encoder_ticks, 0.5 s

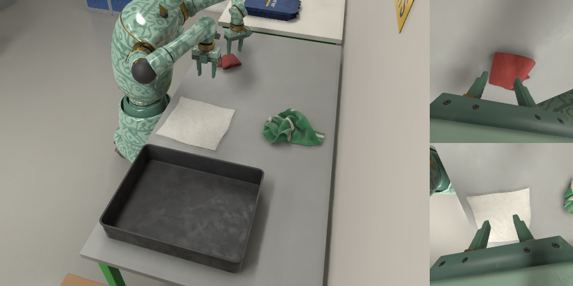R joints 155 56 -102 114 -104 129 -78, 458 -261 201, 0 0 -100, 100 0 0, 49. L joints 128 40 -93 116 -108 111 -5, 486 143 78, -3 -3 -100, -70 -71 4, 56. Torso joints 121. Base. Camera 815 -1437 1063, -18 67 -72, 96 27 1
3816,2686,885,3345,864,3518,1163,49,3503,2503,993,3365,815,3307,1996,56,121,0,0,2048

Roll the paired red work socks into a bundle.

3817,2686,885,3345,864,3518,1163,49,3399,2565,993,3351,843,3227,1953,56,121,0,0,2048
